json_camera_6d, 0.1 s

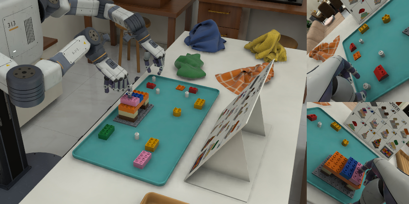R -129 -35 1363, -1 85 53, 92 21 -33, 53, tips 15 0 124, 15 93 125, 6 43 73, -10 40 64, -21 38 58. L 4 -135 1620, -2 85 53, -90 -24 36, 18, tips 15 -24 124, 15 -70 125, 6 -44 74, -10 -40 66, -21 -39 59. Camera 800, 2 -85 -53
{"right": {"position": [-0.129, -0.035, 1.363], "rotation": [0.391, -0.487, 0.781, 0.920, 0.215, -0.327], "gripper": 0.053, "thumb": [0.015, 0.000, 0.124], "index": [0.015, 0.093, 0.125], "middle": [0.006, 0.043, 0.073], "ring": [-0.010, 0.040, 0.064], "little": [-0.021, 0.038, 0.058]}, "left": {"position": [0.004, -0.135, 1.620], "rotation": [-0.437, 0.468, -0.768, -0.899, -0.245, 0.363], "gripper": 0.018, "thumb": [0.015, -0.024, 0.124], "index": [0.015, -0.070, 0.125], "middle": [0.006, -0.044, 0.074], "ring": [-0.010, -0.040, 0.066], "little": [-0.021, -0.039, 0.059]}}

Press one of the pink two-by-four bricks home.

{"right": {"position": [-0.131, -0.019, 1.374], "rotation": [0.391, -0.484, 0.783, 0.920, 0.221, -0.323], "gripper": 0.052, "thumb": [0.015, 0.001, 0.124], "index": [0.015, 0.092, 0.125], "middle": [0.006, 0.044, 0.074], "ring": [-0.010, 0.040, 0.065], "little": [-0.021, 0.038, 0.058]}, "left": {"position": [0.004, -0.135, 1.620], "rotation": [-0.437, 0.468, -0.768, -0.899, -0.245, 0.362], "gripper": 0.018, "thumb": [0.014, -0.024, 0.124], "index": [0.015, -0.070, 0.125], "middle": [0.006, -0.044, 0.073], "ring": [-0.010, -0.040, 0.067], "little": [-0.021, -0.039, 0.059]}}
